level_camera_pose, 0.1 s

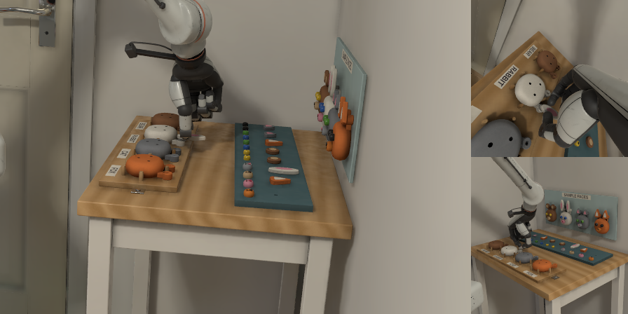R -67 441 1648, 12 99 -6, 4 5 100, 6, tips 24 45 155, 26 83 156, 9 63 91, -15 60 82, -31 59 74. Base. Camera 460, 2 28 96, 100 -8 0
R483610662512599494504505600006t500500500i500500500m500500500r500500500l500500500 B500500500

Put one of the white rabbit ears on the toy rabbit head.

R483610662512599494504505600000t501503499i501496498l501500500
